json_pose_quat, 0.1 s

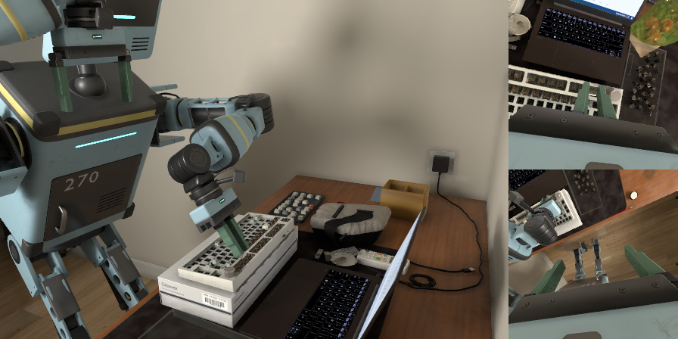R 400 -149 1216, 1 0 -100, 0 -100 0, 110. L 566 28 890, 54 11 -84, 19 -98 -1, 15. Base. Camera 1073 -561 1319, -59 75 -31, 79 61 -2
{"right": {"position": [0.400, -0.149, 1.216], "rotation": [0.001, -1.000, 0.000, -0.004], "gripper": 0.110}, "left": {"position": [0.566, 0.028, 0.890], "rotation": [0.031, -0.954, -0.090, -0.284], "gripper": 0.015}, "base": [0.000, 0.000, 0.000]}

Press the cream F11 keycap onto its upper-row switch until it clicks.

{"left": {"position": [0.568, 0.028, 0.887], "rotation": [0.031, -0.954, -0.089, -0.285], "gripper": 0.013}}
